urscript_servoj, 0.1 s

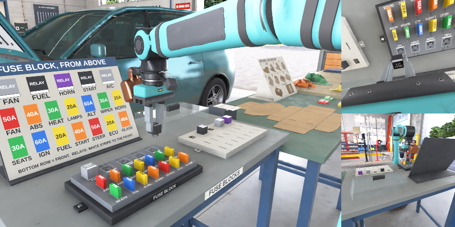R joints 22 -7 107 -1 80 -12, 542 -200 105, 0 -1 -100, 18 98 -1, 27. Camera 123 389 354, 51 -81 -28, -85 -53 1
servoj([0.3892, -0.1265, 1.8616, -0.0089, 1.4007, -0.2020])
rq_move(193)

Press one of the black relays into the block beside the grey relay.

servoj([0.2371, -0.1470, 1.8828, -0.0016, 1.4012, -0.0509])
rq_move(215)
